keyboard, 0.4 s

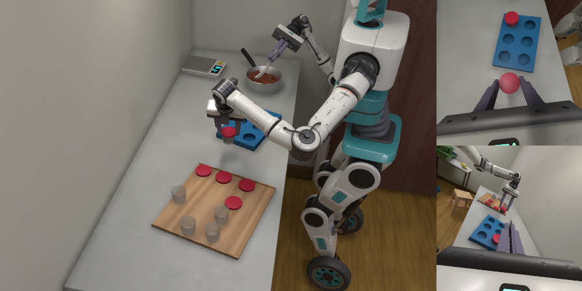R 229 867 1645, -54 24 -81, -81 -40 42, 3. L 47 980 1297, 9 91 41, 98 0 -21, 57. Base. Camera 1091, 1 63 78, 100 -1 0

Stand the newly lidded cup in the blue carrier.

R> x3 L> d4 w51 q30 x2
